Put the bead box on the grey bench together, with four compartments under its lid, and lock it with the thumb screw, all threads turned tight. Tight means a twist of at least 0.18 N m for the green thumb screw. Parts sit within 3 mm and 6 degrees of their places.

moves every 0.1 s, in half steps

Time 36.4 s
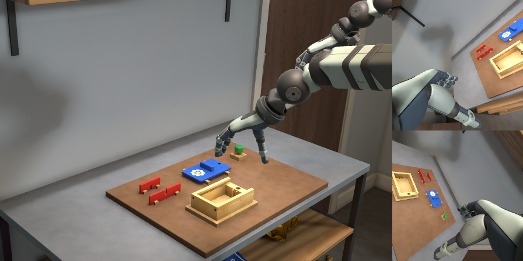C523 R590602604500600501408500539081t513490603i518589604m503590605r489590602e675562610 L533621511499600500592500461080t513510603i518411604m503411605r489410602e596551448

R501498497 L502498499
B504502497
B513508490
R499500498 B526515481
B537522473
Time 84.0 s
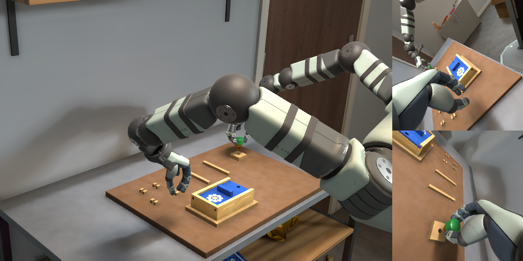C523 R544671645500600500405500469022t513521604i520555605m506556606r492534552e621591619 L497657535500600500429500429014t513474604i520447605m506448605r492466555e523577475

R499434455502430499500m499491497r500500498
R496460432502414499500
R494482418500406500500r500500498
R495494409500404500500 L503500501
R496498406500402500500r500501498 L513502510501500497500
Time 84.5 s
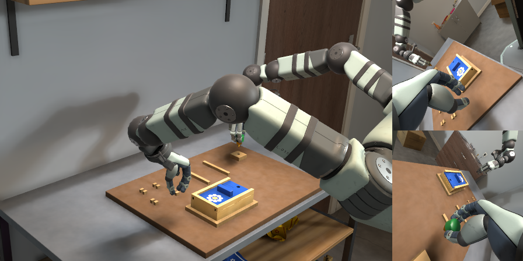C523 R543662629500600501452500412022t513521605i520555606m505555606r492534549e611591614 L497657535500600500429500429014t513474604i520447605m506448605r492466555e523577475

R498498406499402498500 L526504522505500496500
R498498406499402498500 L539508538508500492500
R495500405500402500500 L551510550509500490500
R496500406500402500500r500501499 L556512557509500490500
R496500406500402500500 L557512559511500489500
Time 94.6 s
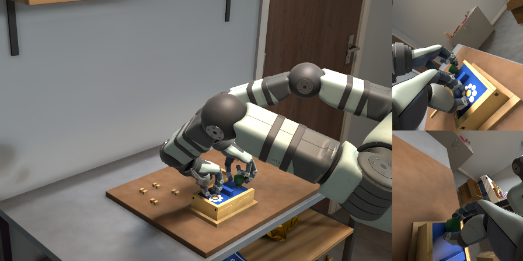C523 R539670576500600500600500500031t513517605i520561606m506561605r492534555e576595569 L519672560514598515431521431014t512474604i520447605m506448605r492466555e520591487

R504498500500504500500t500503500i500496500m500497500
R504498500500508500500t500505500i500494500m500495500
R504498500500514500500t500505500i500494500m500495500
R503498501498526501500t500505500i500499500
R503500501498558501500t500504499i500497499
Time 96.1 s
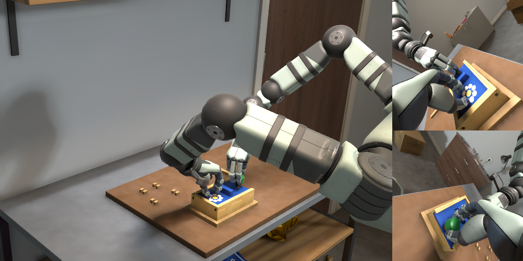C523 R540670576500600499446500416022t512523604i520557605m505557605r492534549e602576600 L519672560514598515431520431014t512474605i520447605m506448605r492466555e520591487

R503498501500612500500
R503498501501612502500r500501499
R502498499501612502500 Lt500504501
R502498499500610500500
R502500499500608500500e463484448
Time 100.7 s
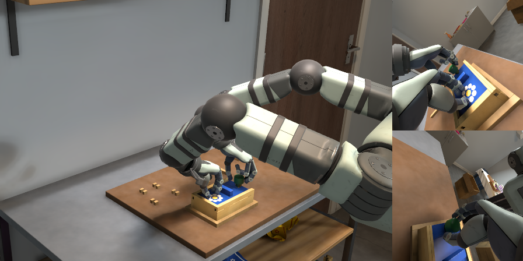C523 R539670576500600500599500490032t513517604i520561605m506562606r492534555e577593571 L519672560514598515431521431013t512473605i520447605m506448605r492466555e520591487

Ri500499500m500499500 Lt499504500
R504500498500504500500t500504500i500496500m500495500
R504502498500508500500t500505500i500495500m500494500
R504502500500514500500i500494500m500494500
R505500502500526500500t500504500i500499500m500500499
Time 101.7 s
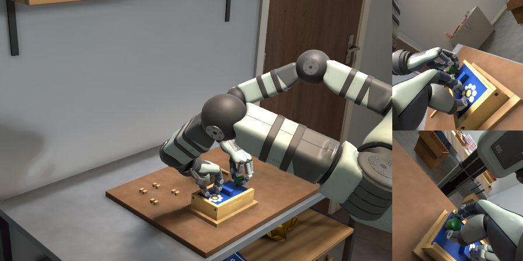C523 R540671576500600500568500427022t512522604i520556605m505558605r492534553e585589587 L519672560514598515431521431014t512474604i520447605m506448605r492466555e520591487

R503498501500610500500r500500498
R501498502500608500500r500500498e564464560 Lt500503501
R501500502500608500500r500500498
R501500502500610500500
R501498502499610503500r500500498 Lt500504500
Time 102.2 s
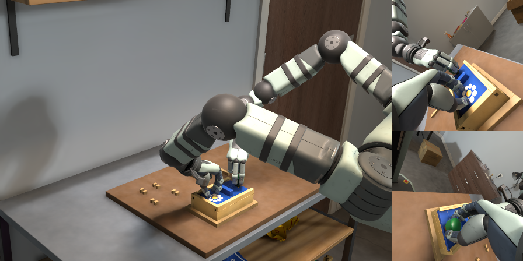C523 R540671576501600500477500403022t512522604i520556605m505557605r492534550e601579601 L519672560514598515431521431013t512474605i520447605m506448605r492466555e520591487

R502498504501610502500
R501500502500610500500
R501500502500610500500i498491498r500501499
R503498501500610500500
R503500501500608500500
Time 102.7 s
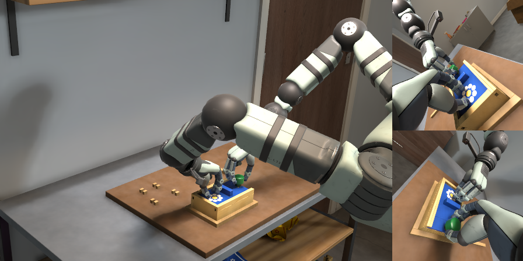C523 R540671576501600499403500475022t513522604i520557606m505557605r492535548e609571601 L519672560514598515431520431014t512474604i520447605m506448605r492466555e520591487

R503500501502606499500e457486448
R503500501502602499500r500501499e444500443
R503500501500600500500
R503500501500604500500e427508407
R503500501500608500500e431524412 Lt500503501
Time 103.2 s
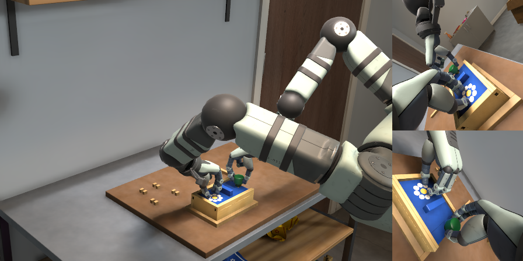C523 R540671576500600499416501554022t513522604i520556606m505556605r492536547e595569583 L519672560514598515431520431014t513474604i520447605m506448605r492466555e520591487

R503500501500604500500
R504500500500592500500
R504500500500562500500
R504500500500528500500
hold
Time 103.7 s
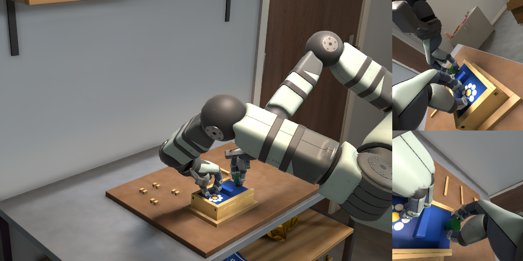C523 R539671576500600500475500597022t513522604i520556606m504557605r492536547e585575570 L519672560514598515431521431013t513473604i520447605m506448605r492466555e520591487

hold
R503498501500494500500t500513496i499492498m500493498
R503498501500488500500t500506499i499496499m500497499
R503498501500468500500t500499500i499500500m501500500
R503500501500446500500i500501500m500501500
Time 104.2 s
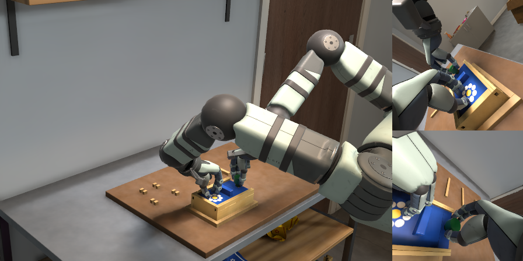C523 R539671576500600500469500595023t513521605i520557606m504557606r492536547e587574571 L519672560514598515431521431013t513474604i520447605m506448605r492466555e520591487

R503500501500422500500
R503500501500404500500t500499500i500501500m500501500
R503498503501398502500t500498500i500502500m500502500 Lt500504501
R503498503501398502500t500496500i500504500m500504500e563486580
R503498501501400502500e559486558
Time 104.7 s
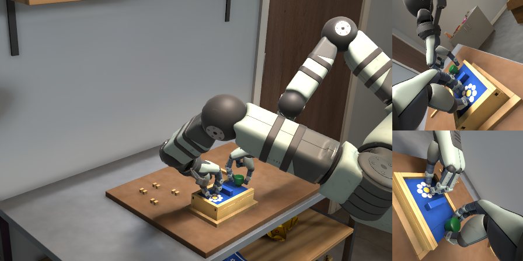C523 R540671576500600500408500539029t513518605i520560606m505560606r492536547e600568588 L519672560514598515431521431014t513474605i520447605m506448605r492466555e520591487

R500498500500400500500t500499500m500501500r500499503
R500498500500396500500r500498505
R502498504500394500500r500498505 Lt500503500
R502500504500392500500m501500500r500499505
R502500499500392500500
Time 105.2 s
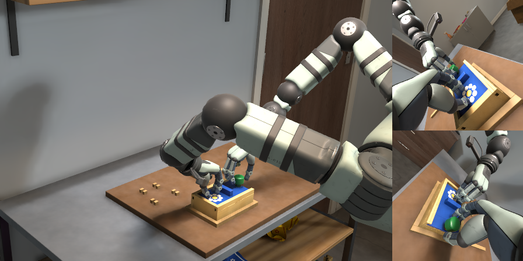C523 R540671577500600500409500459032t513517605i520562606m505561606r492534552e609572601 L519672560514598515431520431014t513475605i520447605m506448605r492466555e520591487

R501500497501394502500i500499500
R502498499501394502500r500500501
R502498499500394500500
R502500499502394499500
R503500497502394499500i500500499 Lt499502501
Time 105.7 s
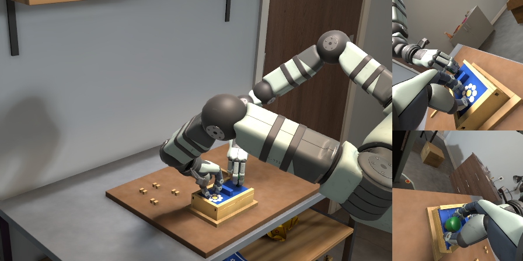C523 R540671577499600500491500400032t513517605i520562606m505562606r492533555e597581597 L519672560514598515431520431014t513474604i520447605m506448605r492466555e520591487

R503500497502396499500
R504500498501396497500
R504500498501396497500
R504498498500394500500
R504498498500396500500
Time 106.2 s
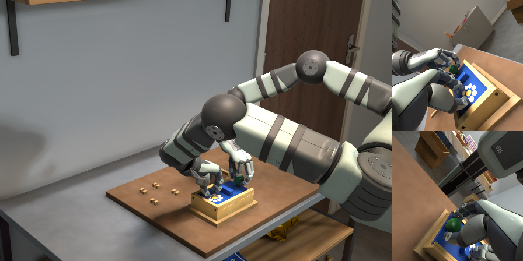C523 R540671577500600500576500435032t513517605i520561605m505562606r492533555e582591583 L519672560514598515431520431013t513474605i520447605m506448605r492466555e520591487

R504498498502404499500
R501500497502416499500e474514437
R502500499500446500500
R504498498500478500500
hold
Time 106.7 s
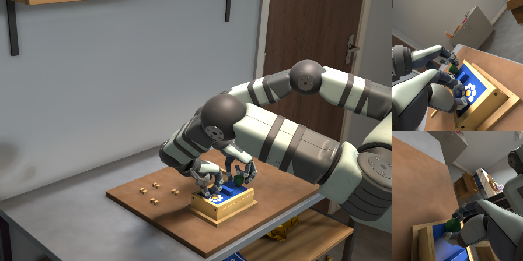C523 R539671576500600500599500489032t513517605i520561605m505562606r492533555e577594571 L519672560514598515431521431013t512473604i520447605m506448605r492466555e520591487

hold
R503500503500504500500t499501500m500498499
R503500501500508500500t499505500i500496500m500494499
R503500501501514502500
R503500501501526502500t500505500i500496500m500495500
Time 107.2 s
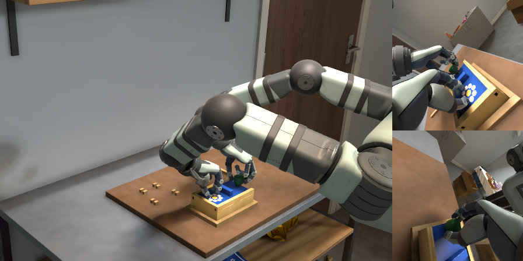C523 R539671576500600500599500484025t512520605i520559605m506558605r492533555e577594571 L519672560514598515431521431013t512474605i520447605m506448605r492466555e520591487

R503498503500558500500t501500500i500496500m500501500
R503500503498590501500t501500500i499496501 Lt500504500
R503500503498606501500t501504499i499500500m500497499
R503498501498610501500t501510498i499497499m500493499r500501499
R503498501500610500500t501513497i499495498m499492498r500500497 Lt500503501
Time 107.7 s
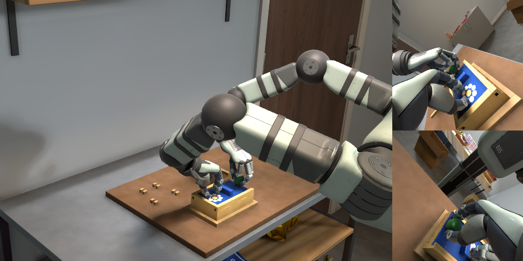C523 R540671577500600500561500421023t513522604i520557606m506559606r492534555e585589587 L519672560514598515431520431014t513475604i520447605m506448605r492466555e520591487

R502498499500608500500t501513496i499494498m499491497
R500498500500608500500t501514496i499493498m499490496r500500498
R500498500499610503500m500489496r500500498
R501498502499610503500r500500498e566464544
R501498502501610502500m500490497r500500498 Lt500502501
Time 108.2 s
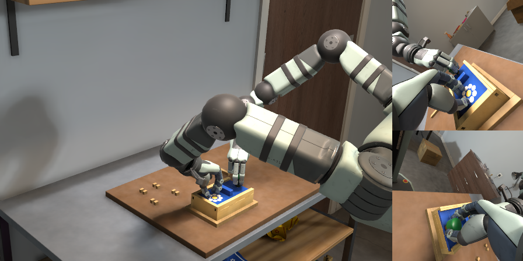C523 R540671576500600500477500403022t513523604i520557605m505559606r492534551e601578600 L519672560514598515431520431014t512474604i520447605m506448605r492466555e520591487

R499498503500608500500
R499498503500610500500r500500498 Lt501502501
R499498503501610502500
R499498503501610502500e498472475
R499498503500608500500m499490496r500501499
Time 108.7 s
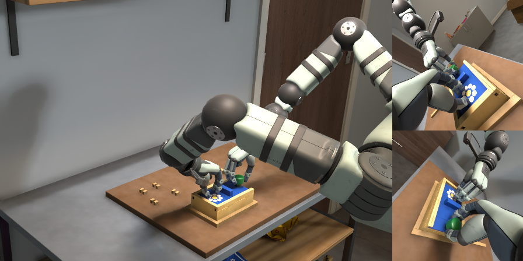C523 R540671576500600499403500474022t514523604i520557605m506558606r492534549e608570600 L519672560514598515431520431013t512474605i520447605m506448605r492466555e520591487

R500498504500606500500e460486450 Lt501503500
R500498504502602499500e448498441
R502498504502602499500
R502498504502604499500t498514496r500501499e429510406
R502498504502608499500
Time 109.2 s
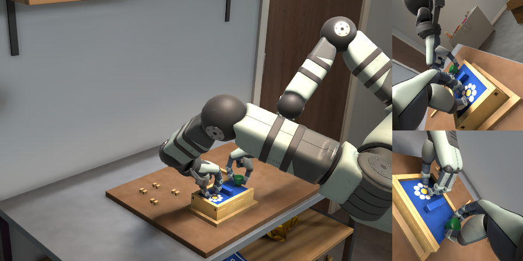C523 R540671576500600499421501561022t514523604i520556605m505557605r492535548e595569582 L519672560514598515431521431013t513473604i520447605m506448605r492466555e520591487

R503498503502602499500e442532427
R503498503503592501500
R505498502500562500500
R505498502500528500500 Lt500504501
hold
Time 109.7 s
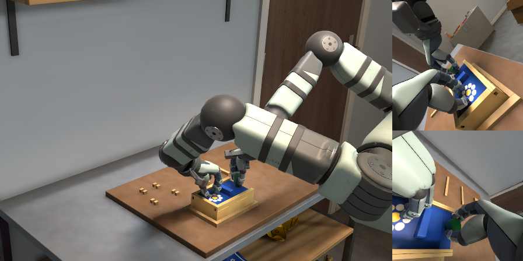C523 R539671576500600499475500597022t513522604i520556605m505557605r492536547e585575569 L519672560515598515431521431013t513473604i520447605m506448605r492466555e520591487

hold
R504498500500500500500
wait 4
R503498501500500500500
hold
Rt499516495i499495498 Lt499503501
hold
R504498500500498500500t499510497i499497499m500495498
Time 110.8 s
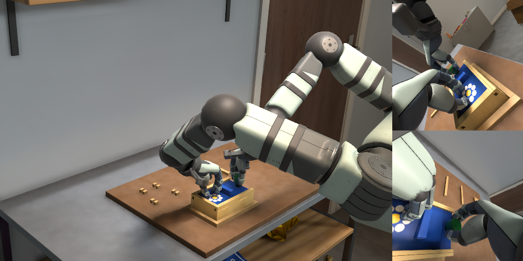C523 R539671576500600500475500597022t512522604i520556605m505557605r492536547e585575569 L519672560514598515431521431013t513474604i520447605m506448605r492466555e520591487

R507498501500494500500t500501500i500499500m500499500
R508498503500482500500t500499500i500500501m500501500
R506498504502462499500t500499500i500501500
R505498502502438499500m500501500
R503498503500416500500t500499500i500501500
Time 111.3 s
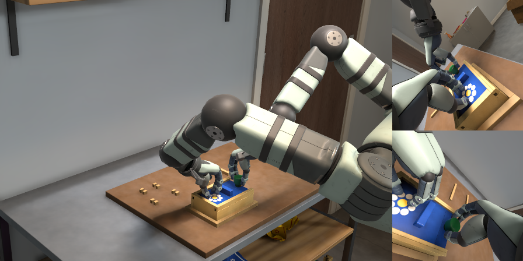C523 R540671576501600500445500583026t513520605i520558605m505559605r492536547e588572573 L519672560514598515431521431013t512474604i520447605m506448605r492466555e520591487

R503498501498402501500t500497500i500503500m500503500 Lt500504501
R503500501500398500500i500503500m500502500
R503500501501398502500i500502500r500500501e564490582
R502500504501398502500r500499504e559494564
R501498502500398500500r500499504
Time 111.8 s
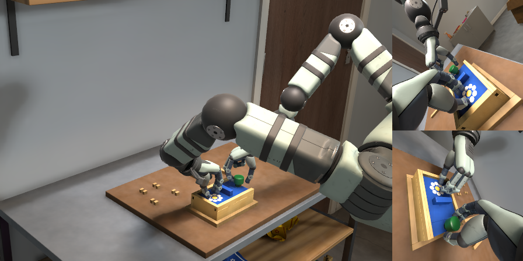C523 R540671577500600501400500508031t513517605i520561605m505561605r492535549e604567592 L519672560514598515431520431014t513475605i520447605m506448606r492466555e520591487

R500496500500396500500r500499505
R500498500500394500500r500499504
R501500502500394500500r500499503
R503500501500394500500r500500502 Lt500502500
R502500499500392500500
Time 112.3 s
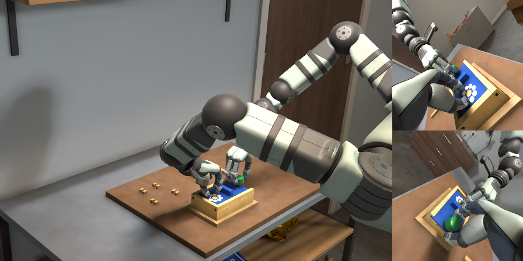C523 R540671577500600500435500424032t513517605i520562605m505561605r492534555e607574602 L519672560514598515431520431014t513474605i520447605m506448605r492466555e520591487

R502500499500392500500
R502500499500394500500i499499500
R504498498500396500500m501500500
R503498497502396499500
R504500498502394499500
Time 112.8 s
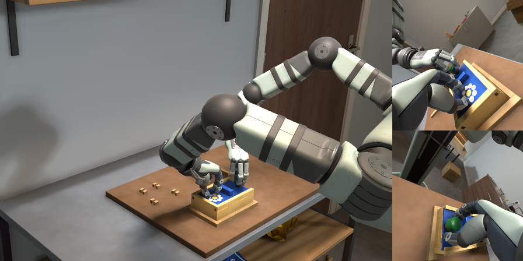C523 R539671577499600500524500403032t513517605i520562605m505562605r492534555e593584594 L519672560514598515431520431014t513474604i520447605m506448605r492466555e520591487

R504500498502394499500 Lt499502501
R504500498500396500500
R501498497500396500500
R501498497502398499500
R503498497502406499500e467518431
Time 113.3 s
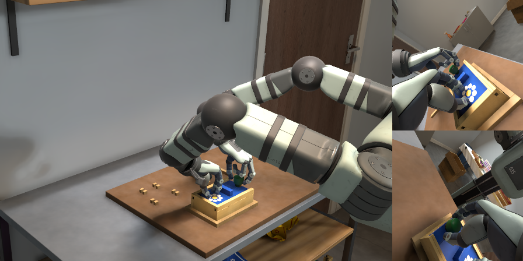C523 R539671577499600500589500454032t513517605i520561605m506561605r492534555e580593579 L519672560514598515431520431013t513474605i520447605m506448605r492466555e520591487

R504500498502422499500
R504498500500456500500 Lt499503500
R504500500500486500500
hold
R503500501500500500500r500500501
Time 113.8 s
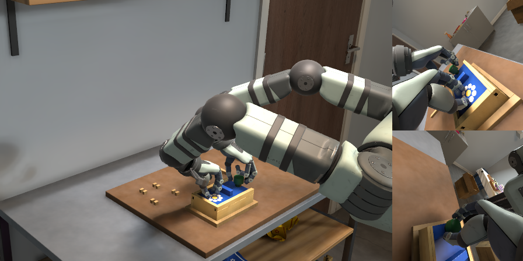C523 R539671577500600500599500489031t513517605i520561605m506561605r492534555e577594570 L519672560514598515431520431014t512474604i520447605m506448606r492466555e520591487

hold
hold
R504500500500504500500t500503500i500498500m500498500
R504500500500508500500t500506500i500495500m500495500 Lt500503501
R502498499500514500500i500495500m500495500
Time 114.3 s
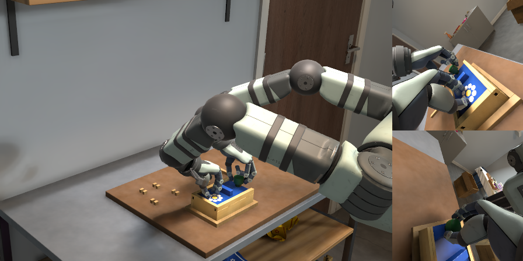C523 R539671577500600500599500486025t513520605i520558606m506559606r492534556e577594571 L519672560514598515431521431014t512474604i520447605m506448606r492466555e520591487

R502498499500526500500t500505500i500495500m500495500
R503498501501558502500t500502499i500499499m500498499
R503500501499590503500t500507498i500496499m499495498r500500499
R503500503498606501500t501513496i499494498m499493497r500500497
R503498503498610501500t502516496i499492498m499491497
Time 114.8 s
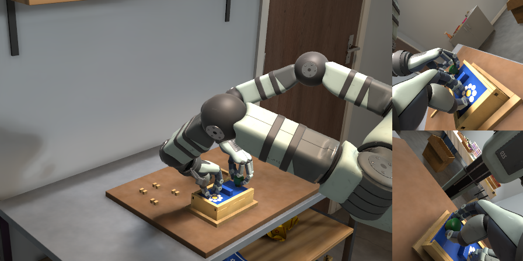C523 R539671577500600500568500427022t512522604i520557605m505558605r492534554e582591583 L519672560514598515431521431014t513474605i520447605m506448605r492466555e520591487

R503498501500610500500i499492498r500500498
R503498501500608500500t503514496r500500498
R501498502498608501500r500500498
R501498502498610501500r500500498e568464554
R501498502501610502500
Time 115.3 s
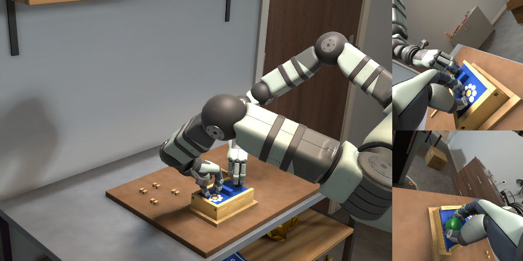C523 R540671576500600499477500403022t513523604i520557605m505558606r492534551e597581598 L519672560514598515431521431014t512474605i520447605m506448605r492466555e520591487

R501498502501608502500r500500498
R501498502500610500500
R501498502500610500500 Lt500502500
R501498502501610502500t500513496i498491497r500501498
R501498502501610502500
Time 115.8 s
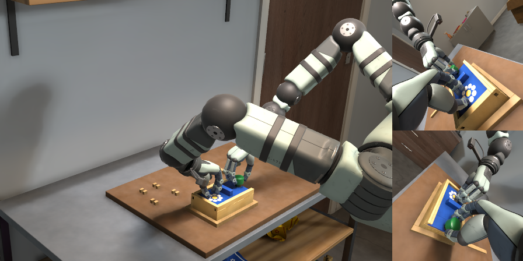C523 R540671576500600499406500465022t514523604i520557605m505558605r492535548e609572602 L519672560514598515431520431014t512474604i520447605m506448605r492466555e520591487

R501498502500608500500e475474454
R501500502500604500500e461490451
R501498502500602500500t500514496r499501499e447500444
R501498502500602500500
R501498502500604500500e428510409
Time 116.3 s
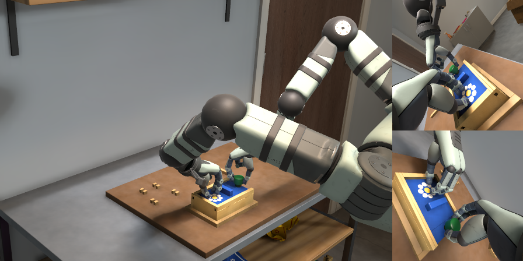C523 R540671576500600499416501554022t513522604i520556605m505557605r491536547e598568587 L519672560514598515431520431014t513474604i520447605m506448605r492466555e520591487

R503498501502608499500e433526415 Lt500502501
R503498501500604500500
R503498503501592502500
R505498502501562502500
R505498502500528500500
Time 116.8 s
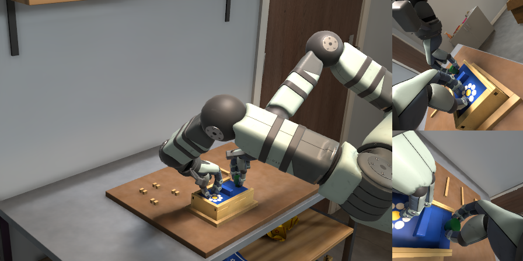C523 R539671576500600500474500597022t513522604i520556605m505557605r491536547e586575570 L519672560514598515431521431013t513473604i520447605m506448605r492466555e520591487

hold
hold
R503498501502496499500t500510498i499495499m500495498
R503498501502488499500t500502500i500499500m500499500 Lt500503501
R503498503500468500500t500499500i500501500m500501500
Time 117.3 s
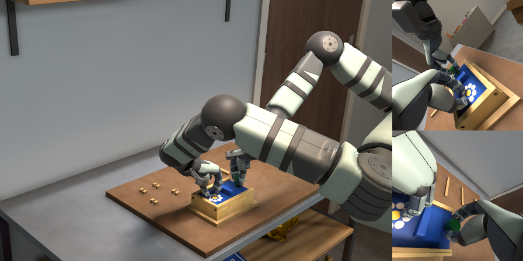C523 R539671576500600500469500595024t513521605i520557605m505557606r491536547e585575570 L519672560514598515431521431013t513473605i520447605m506448605r492466555e520591487

R503498503500446500500
R503498503501422502500t499500500i500501500m500501500
R503500501500404500500t499500500i500501500m500502500
R503500503500398500500t500498500i500503500m500503500e564492603
R503500503498398501500t500498499e568492593 Lt500504500
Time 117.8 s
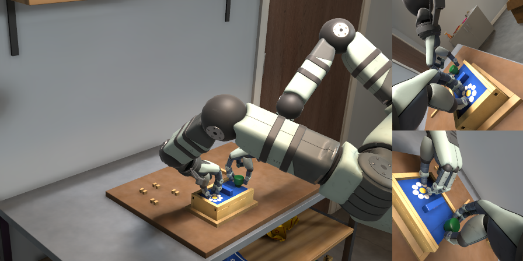C523 R540671576501600500412501547029t513518605i520560605m505560605r491536547e596570585 L519672560514598515431521431013t513474605i520447605m506448605r492466555e520591487

R503500503498400501500i500501500e562490566
R500496500501398502500t500499500m500501500r500499503
R499496498501396502500r500499504
R501498502500394500500i500501500r500499504
R502500504500394500500r501499504
